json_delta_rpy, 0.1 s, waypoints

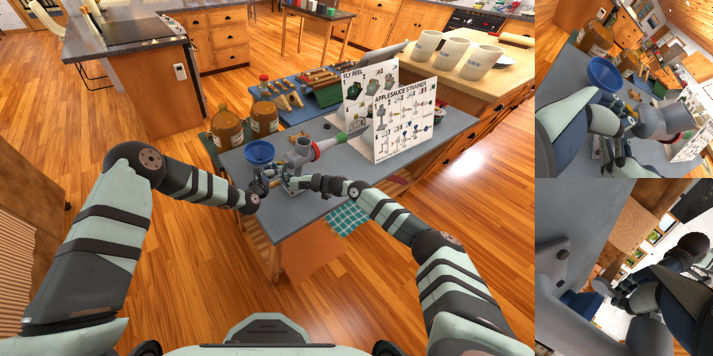R 624 -66 102, 83 50 -26, -51 86 3, 4, tips 12 31 105, 19 47 105, 5 48 105, -8 37 47. L 611 -48 168, 51 -86 -2, -79 -48 40, 3, tips 17 -32 103, 17 -53 105, 5 -42 103, -8 -36 47. Base. Head 0 50. Camera 133 -1 677, 64 0 -77, 0 -100 0

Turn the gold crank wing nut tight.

{"right": {"position": {"x": -1.4, "y": -0.9, "z": -0.6}, "rotation": {"roll": -0.9, "pitch": -0.4, "yaw": 0.1}, "grip": 0.00, "thumb": {"thumb_x": 2.0, "thumb_y": 18.0, "thumb_z": -7.0}, "index": {"index_x": -2.1, "index_y": -12.1, "index_z": -4.7}, "middle": {"middle_x": 0.3, "middle_y": -5.3, "middle_z": -2.1}, "ring": {"ring_x": 0.0, "ring_y": 0.1, "ring_z": 0.0}}, "left": {"position": {"x": 2.2, "y": 0.4, "z": 2.1}, "rotation": {"roll": 2.8, "pitch": -5.0, "yaw": 0.3}, "grip": 0.00, "thumb": {"thumb_x": -8.6, "thumb_y": -29.3, "thumb_z": -16.9}, "index": {"index_x": 0.0, "index_y": 22.4, "index_z": -10.8}, "middle": {"middle_x": -0.5, "middle_y": -0.4, "middle_z": 0.6}, "ring": {"ring_x": 0.0, "ring_y": 0.2, "ring_z": 0.1}}, "base": {"forward": -0.1, "left": -0.3, "turn_left": 0.0}}
